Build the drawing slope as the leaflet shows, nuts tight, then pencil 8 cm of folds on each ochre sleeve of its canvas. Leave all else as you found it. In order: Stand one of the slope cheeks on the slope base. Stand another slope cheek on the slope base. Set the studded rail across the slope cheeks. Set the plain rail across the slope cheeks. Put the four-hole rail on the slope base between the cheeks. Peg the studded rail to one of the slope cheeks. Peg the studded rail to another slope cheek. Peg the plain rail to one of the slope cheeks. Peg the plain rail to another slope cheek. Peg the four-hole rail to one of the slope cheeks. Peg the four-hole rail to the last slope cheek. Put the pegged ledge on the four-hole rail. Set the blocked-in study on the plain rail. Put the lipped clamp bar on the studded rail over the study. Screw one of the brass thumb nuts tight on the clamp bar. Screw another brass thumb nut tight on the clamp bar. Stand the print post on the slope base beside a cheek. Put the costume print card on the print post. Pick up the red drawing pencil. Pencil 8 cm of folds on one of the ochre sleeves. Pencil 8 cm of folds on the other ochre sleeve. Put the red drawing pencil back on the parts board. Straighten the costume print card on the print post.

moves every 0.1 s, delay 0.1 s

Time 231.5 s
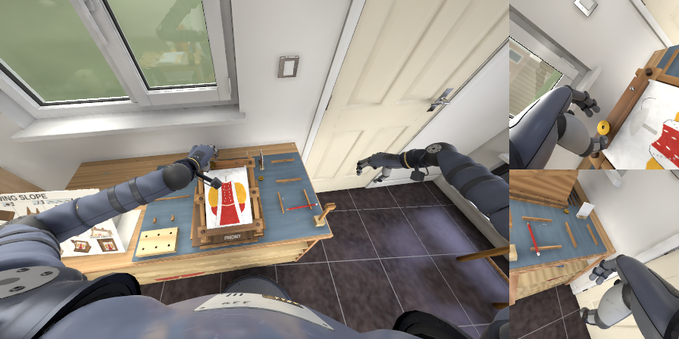C552 R612639353500600501426500568049t515515624i523579626m506579625r490540567l479539560e622574263 L453624360496591542484541410040t515481625i524426626m506425625r490460566l479461559e380594278 E506552

L499493504493510502500
L498493506492516503500
L499493506492516503500
L500492507492516502500
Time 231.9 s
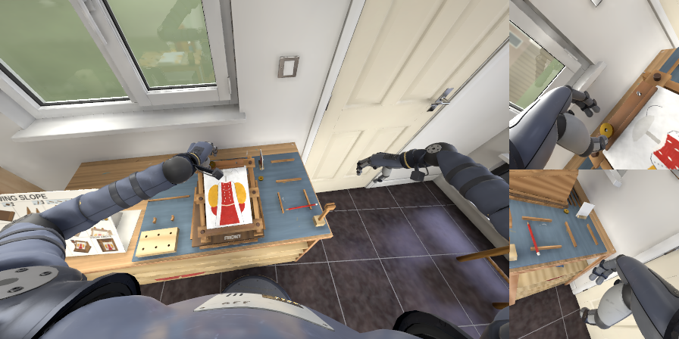C552 R612639353500600501426500568049t515515624i523579626m506579625r490540567l479539560e623574263 L452621361499594533472532409040t515481625i524426626m506425625r490460566l479461559e377586281 E506552

L502491507493517501500
L502492507493517500500
L502492507493517500500
L503491507494517499500
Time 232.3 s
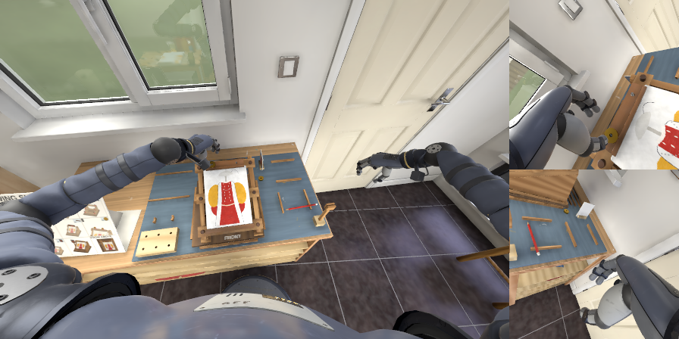C552 R612639353500600501426500568049t515515624i523579626m506579625r490540567l479539560e622574263 L453618364504597522449521417040t515481625i524426626m506425625r490460566l479461559e374578285 E506552

L505492505495517499500
L507493504496517499500
L509494504496517498500
L509495504497517497500
